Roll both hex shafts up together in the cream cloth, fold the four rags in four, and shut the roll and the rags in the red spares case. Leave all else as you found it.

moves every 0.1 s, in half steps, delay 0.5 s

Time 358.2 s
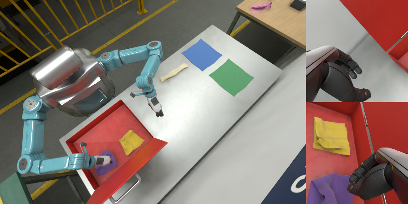C567 R419729254477597500597523494003t515537624i521555625m504556625e337692250 L496703323499600500439500579037t515479625i521428625m504428625e495672413

R486512479500536498500
R486512479498536500500
R486510479498536500500
R485510481500536498500
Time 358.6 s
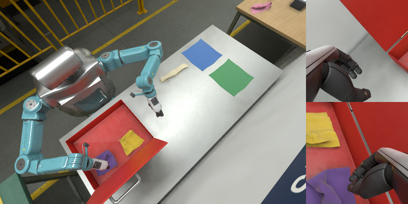C567 R416731250479597506592522468003t515538624i521556626m504556625e333693249 L496703323499600500439500579037t515479625i521428625m504428625e495672413

R486510479500536498500
R488512479498536498500
R489510484500528500500e496498499
R492508490500518500500
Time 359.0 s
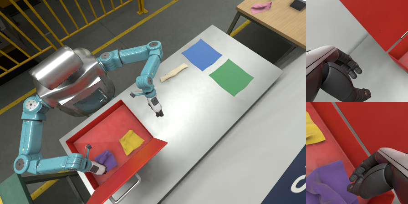C567 R413734245482598511581521445005t515537625i521557625m504557625e330694249 L496703323499600500439500579037t515479625i521428625m504428625e495672413

R497518495500510500500
R500534500
R500540500
R500538500
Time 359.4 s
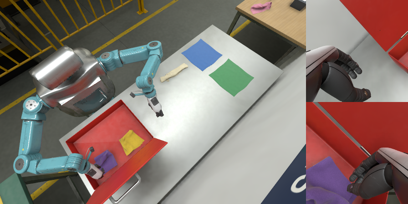C567 R410736241487598515564520426005t515537625i521557625m504557625e329695250 L496703323499600500439500579037t515479625i521428625m504428625e495672413

R500534500
R500530502
R500526500
R500522500
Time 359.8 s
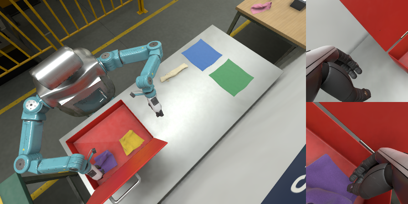C567 R410741240488598516559520422005t515537625i521557625m504557625e328696250 L496703323499600500439500579037t515479625i521428625m504428625e495672413

R500518500
R500512500
R500506500
R500506500
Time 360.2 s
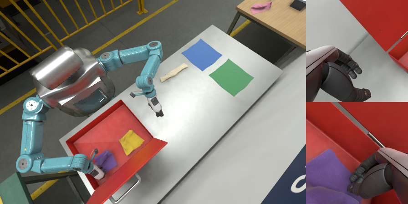C567 R410748240488598516559520422005t515537625i521557625m504557625e328700251 L496703323499600500439500579037t515479625i521428625m504428625e495672413

hold
Ri500502501
hold
Rm499502501
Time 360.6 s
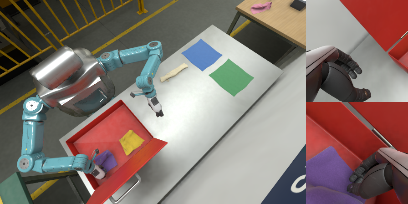C567 R410751240488598516559520422004t515537625i521556625m504556625e328701251 L496703323499600500439500579037t515479625i521428625m504428625e495672413

hold
R498504502t500495500i501509501m499508502
R495504503t500489500i501516500m500515501
R495504505498500500500t500485500i501524499m500519500
R495504507496500497500t500482500i500530499m500523500
R495506507495500495500t500482500i500533498m501529499
R495508505495500495500t500482500i500535496m501534497
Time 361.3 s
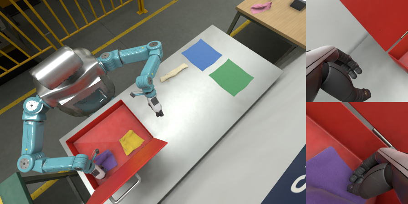C567 R410751240488598516559520422004t515537625i521555625m504556625e328701251 L496703323499600500439500579037t515479625i521428625m504428625e495672413

R493508505496500497500t500484500i500530495m501532496
R493506505496500499500i500512499m500524496
R495504505498500500500i500493503m500515498
R495502505498500498500i500485505m500507500
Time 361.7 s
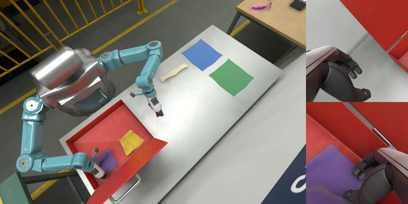C567 R409750242490598514560517422042t515519625i521577624m504575624e326702251 L496703324499600500439500579037t515479625i521428625m504428625e495672413

R495502507498500498500t500503500i500486504m499493504
R494502509498500500500t500510500i500485503m499484505
R494504509t501517500i500483502m500482504
R495504507500500500500t501518500i500485501m500485502
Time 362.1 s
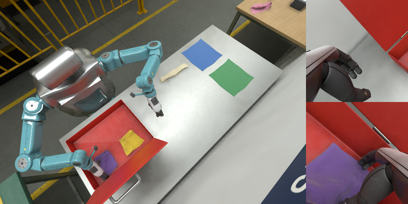C567 R408751243492599510560513421092t515501625i521608621m505607620e324702251 L496703323499600500439500579037t515479625i521428625m504428625e495672413

R492504509t500512499i500489500m500486501
R492504509500500500500t500507499i500490499m500485500
R494504509m500487500
R495504507500500500500t500500499
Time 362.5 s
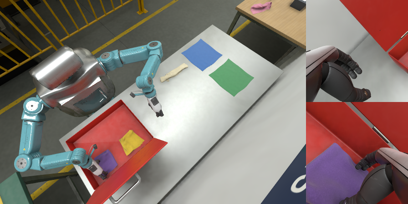C567 R407751244494600508560510421076t515507625i521592626m504603624e322703252 L496703323499600500439500579037t515479625i521428625m504428625e495672413

R495502507t500499500m500494500
R495502507500500500500
R495502507t500498500e494494499
R495502507500500500500
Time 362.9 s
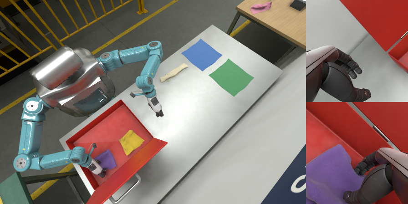C567 R406751245495600507560509421045t516522624i521577625m504587625e321703252 L496703323499600500439500579037t515479625i521428625m504428625e495672413

R495500507
R495500505500500500500
R497500504t500499500
hold
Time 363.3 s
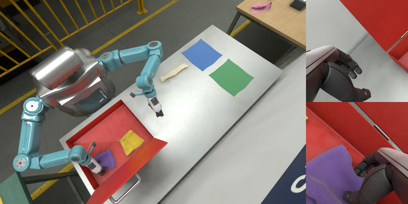C567 R405751246495600506560508421042t516521624i521575625m504581625e320703252 L496703323499600500439500579037t515479625i521428625m504428625e495672413

hold
hold
R502500498507500505500i500501500
R505498497514500511500t500498500m500498500
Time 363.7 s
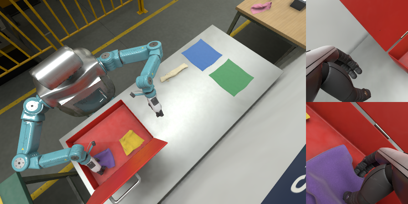C567 R404751247495600506560508421043t516520624i521575625m504580625e319702252 L496703323499600500439500579037t515479625i521428625m504428625e495672413

R505498493516500511500i500502500m500497500
R506500491513500509500t500497500
R506500491511500508500i500502500
R508500489509500506500t500499501
R509500487i500503501m500500501
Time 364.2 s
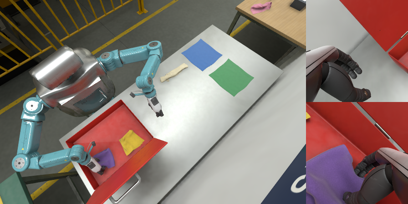C567 R404751247493599509560512421044t516519624i521575625m504580625e319702252 L496703323500600500439500579037t515479625i521428625m504428625e495672413

R509500487
R509502487498500500500i501504501
R509502487496500499500
R508504489495500497500i501505500m500502500
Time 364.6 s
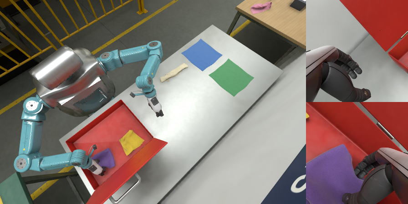C567 R405750246486597518559523422045t515516624i521575625m504577625e323701251 L496703323500600500439500579037t515479625i521428625m504428625e495672413

R508504491i500506500
R503502495498500498500m500503500
R503502495
Ri500505501
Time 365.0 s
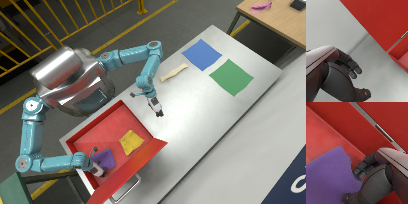C567 R407750244486597519559524423044t515516625i521575625m504576625e326701251 L496703323500600500439500579037t515479625i521428625m504428625e495672413

hold
hold
R500490498t500495500i500511500m500507501
R501478496t500491500i500517499m500512500
